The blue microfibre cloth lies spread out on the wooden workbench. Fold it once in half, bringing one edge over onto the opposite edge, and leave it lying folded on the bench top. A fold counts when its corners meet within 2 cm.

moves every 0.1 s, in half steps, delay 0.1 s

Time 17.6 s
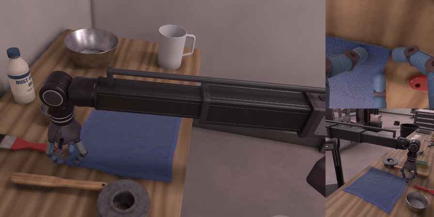C540 R443676399500600500409500542037t500473647i523513647m477513647e467614398

R500502500
R500504500
R500506500
R500506500
R500506500
R500508500
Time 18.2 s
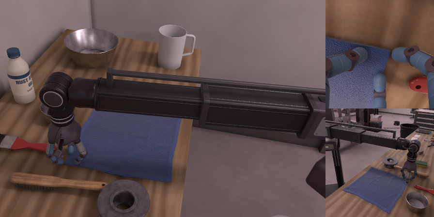C540 R443677399500600500409500542037t500473647i523513647m477513647e467615398

R500508500
R500510500
R500510500
R500498500e500498500
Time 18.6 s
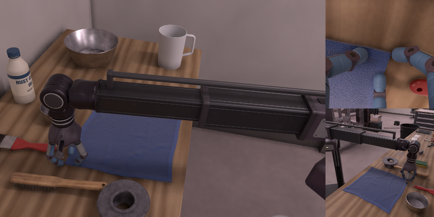C540 R443678399500600500409500542037t500474646i523513647m477513646e467617398

hold
hold
Rt500499501m500499501
R500500500
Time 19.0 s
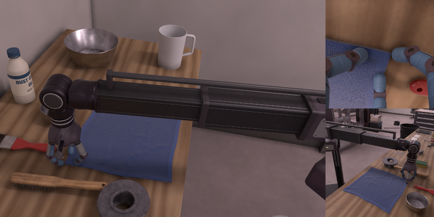C540 R443678399501600501409500542037t500474646i523513647m477513646e467616398

Rt500504500i496498500m504498500
Rt500505500m505497500
Rt500505500i496497500
Rt500505500i496497500m505497500
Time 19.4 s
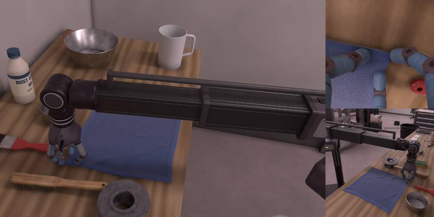C540 R443678399500600500409500542030t500477647i520512647m480511647e467616398

Rt500505500i496497500m505497500
Rt500505500i495498500m505497500
Rt500505500i495498500m505497500
Rt500505500i495498500m505497500
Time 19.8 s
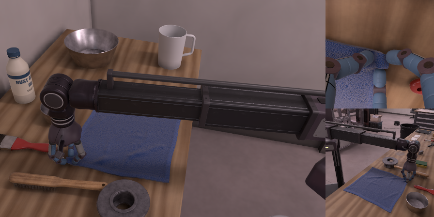C540 R443678399500600500409500542017t500484647i514508647m486508647e468616398

Rt500506500i495497500m505497500
Rt500506500i495497500m505497500
Rt500506499i495496499m506497499
Rt500501499i494496499m506496499
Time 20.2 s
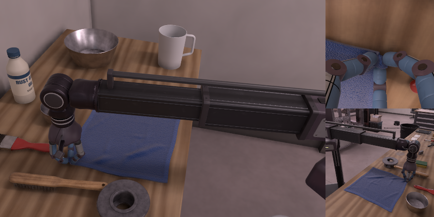C540 R443678399500600500409500542008t500488648i510506648m490506648e468616398

Rt500501499i494496499m502498499
Ri496497499
Rt500511495i488494492m512493493
Rt500519490i478488484m523487485
Rt500526484i470483475m530483475
hold
Rm529483476
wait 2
R500500500501500516500
R502496500504500532500
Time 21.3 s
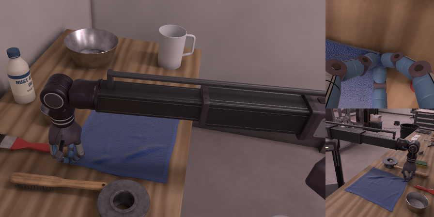C540 R443678399498600500409498542004t500489647i508505647m492505647e469616398

R512490497507500544500
R520484495507500546500
R532478494507500546500
R544470491507500546500
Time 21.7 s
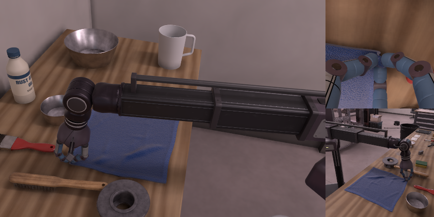C540 R444676399476597504412476542004t500489646i508505647m492505647e482616396

R552464491509500546500
R559458488509500546500
R567456486507500544500
R577454483507500542500
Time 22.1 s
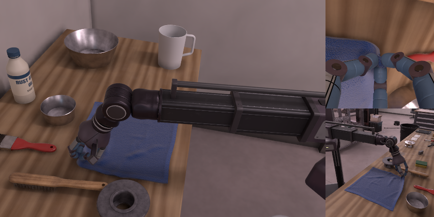C540 R453669397450586508422451540004t500490646i508505647m492506647e505616392

R585456480506500536500
R591460478506500532500t500523486
R597470478503500522500
R599480478
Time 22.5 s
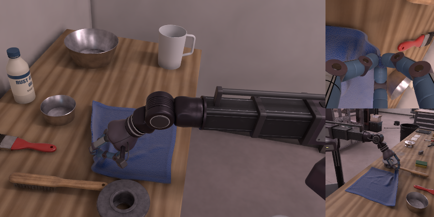C540 R469661393432572511436434538004t500490646i508506647m492506647e536617387

R599490478500500506500
R599498478
R595508480500500496500
R589518480497500488500
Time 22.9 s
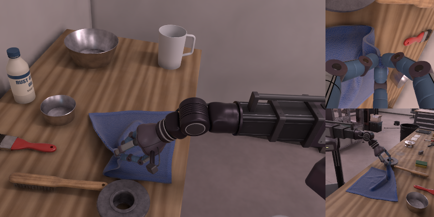C540 R487660389430571511437432538004t500490646i508506647m492506647e555616384

R581524483497500482500
R573528483497500478500
R559532486496500476500
R547532489496500472500
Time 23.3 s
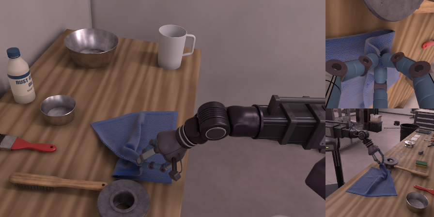C540 R499664387438578510431439539004t500490646i508505647m492506647e562616383

R534532492494500472500
R526530494494500472500
R514520497
R506512500
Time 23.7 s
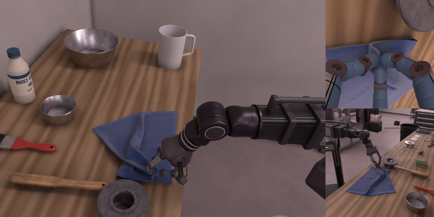C540 R506670385452588507421454541004t500490646i508505647m492506647e560616382

R502504500
R500500500500500498500
hold
hold
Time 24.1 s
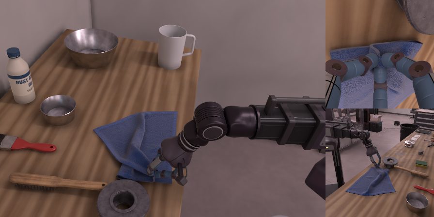C540 R506671385453588507421455541004t500490646i508505647m492506647e560617382

R506500504
R510500505
R514500507
R512500505
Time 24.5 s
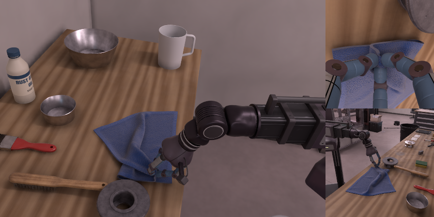C540 R507671386454588507421455541004t500490646i508505647m492506647e561616383

R508500503
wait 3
Rt500520488i474485479m525484480
Rt500506495i489493490m510493491
Rt500490499i508504497m492504498
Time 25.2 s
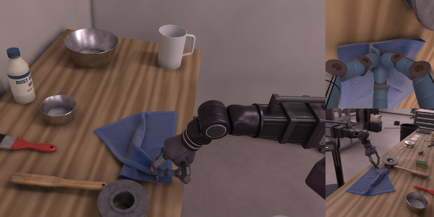C540 R509671386454588507421455541004t500490646i509505647m492506647e562616383

Rt500484501i514508500m485507500
Rt500483501i516509501m484509501
Rt500491501i510506502m490506502
Rt500498500i503502500m496502500
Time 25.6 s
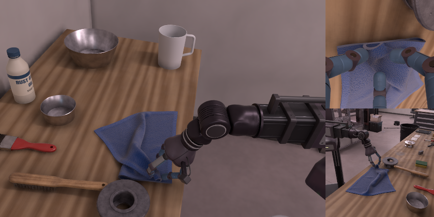C540 R509671386454588507421455541038t500472646i523513647m477513646e562616383

hold
R504494500501500508500m500499500
R510480499499500520500t500501500
R516466499498500532500
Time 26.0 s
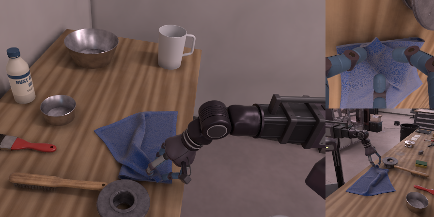C540 R509670386452587507422453541038t500473646i523513646m476513646e563616383

R516454501497502540500m501500500
R495452512492510539500
R460460535484520531500
R428474557479526521500
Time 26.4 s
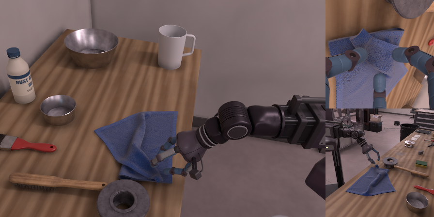C540 R509662387434574507435438545037t500474646i523513646m477513646e575617384

R411488576477526512500
R407496584476524506500
R410498590478522501500
R410500590480520501500
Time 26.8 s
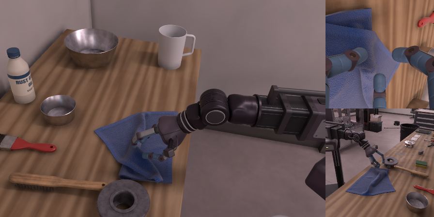C540 R494660400430571507448442563037t500474646i523513646m477513646e564617393

R410500592482520501500
R412502592480520501500
R412506592480520499500
R415514586480522493500
